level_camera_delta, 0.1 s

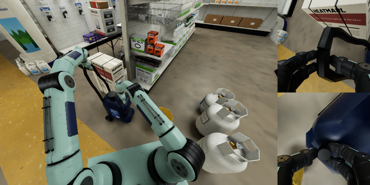R -184 900 655, -1 100 3, -43 -3 90, 15, tips 0 -22 176, 15 17 178, -15 14 177. L -521 513 791, -39 75 54, 85 51 -9, 23, tips 0 22 176, 15 -23 178, -15 -23 178. Camera 1385, 0 74 67, 100 0 0

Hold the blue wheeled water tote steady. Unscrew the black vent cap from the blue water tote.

R498500502501453499486t500523490i500482493m500484493 L501499500500500500485t500478490i500519493m500520493
